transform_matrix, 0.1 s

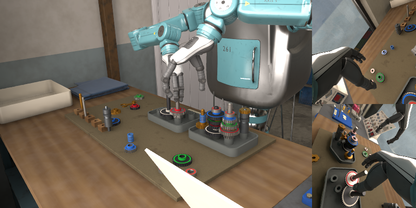R 448 -16 933, 0 0 -100, 62 79 0, 67, tips 15 6 124, 24 88 126, 7 88 125. L 567 150 1013, -1 0 -100, -94 34 1, 79, tips 15 0 124, 24 -94 125, 6 -94 125. Base. Camera 1048 652 1227, -57 -75 -34, -78 62 -6
right matrix: -0.788 0.616 -0.001 0.448 0.616 0.788 -0.005 -0.016 -0.002 -0.004 -1.000 0.933; gripper: 0.067; thumb: 0.015 0.006 0.124; index: 0.024 0.088 0.126; middle: 0.007 0.088 0.125
left matrix: -0.336 -0.942 -0.007 0.567 -0.942 0.336 -0.001 0.150 0.003 0.006 -1.000 1.013; gripper: 0.079; thumb: 0.015 0.000 0.124; index: 0.024 -0.094 0.125; middle: 0.006 -0.094 0.125
base: 0.000 0.000 0.000

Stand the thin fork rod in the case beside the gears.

right matrix: -0.788 0.615 -0.003 0.448 0.615 0.788 -0.006 -0.016 -0.001 -0.006 -1.000 0.968; middle: 0.007 0.087 0.125
left index: 0.024 -0.094 0.126
